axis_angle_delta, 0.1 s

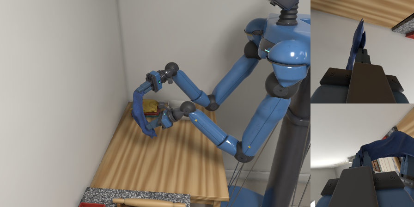R 658 44 417, 65 72 -24, -12 -22 -97, 12. L 616 80 241, 86 -5 -51, 3 100 -5, 3. Base. Camera 422 1095 937, 13 -87 -48, -99 -13 -5

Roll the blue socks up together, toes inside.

right position: 0.0 0.0 0.1; rotation: 0.93 -0.28 -0.22 0.1; gripper: 1.1
left position: 0.0 0.0 -0.5; rotation: 0.28 0.92 -0.29 0.1; gripper: 0.6
base: 0.0 0.0 0.0
